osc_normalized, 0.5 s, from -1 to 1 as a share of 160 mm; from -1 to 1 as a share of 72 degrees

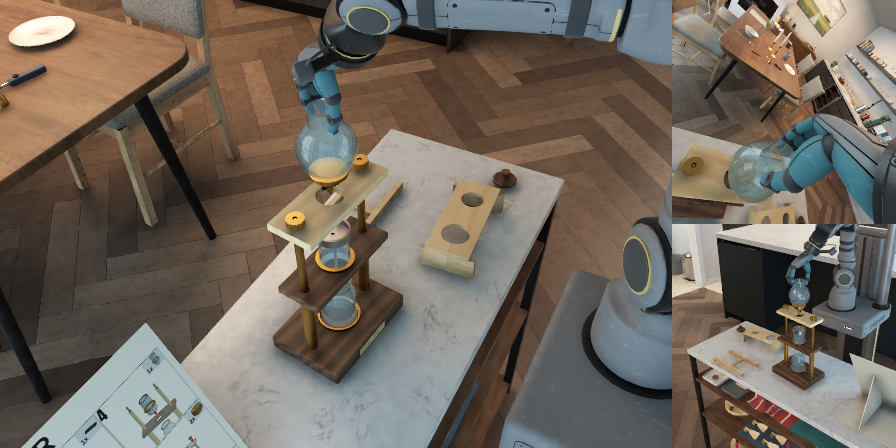R 488 57 415, 0 0 -100, 87 -48 0, 34, tips 13 12 105, 18 60 105, 3 59 105. Base. Camera 117 589 843, 41 -60 -69, -85 -52 -5

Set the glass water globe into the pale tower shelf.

[0.001, 0.000, -0.077, 0.000, 0.000, 0.000, 0.51, 0.000, 0.000, 0.000, 0.000, 0.000, 0.000, 0.000, 0.000, 0.000, 0.000, 0.000, 0.000]
